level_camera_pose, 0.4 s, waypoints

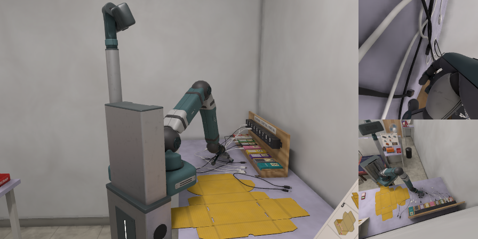R 313 567 1473, 79 59 18, -22 0 98, 19, tips 17 23 106, 17 71 108, 7 43 75. Base. Camera 580, -1 20 98, 100 3 0
R578642618579559518478500598019t500500500i500500500m500500500 B500500500

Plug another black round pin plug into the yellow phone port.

R580644619579559517479500598017t500500499i500498500
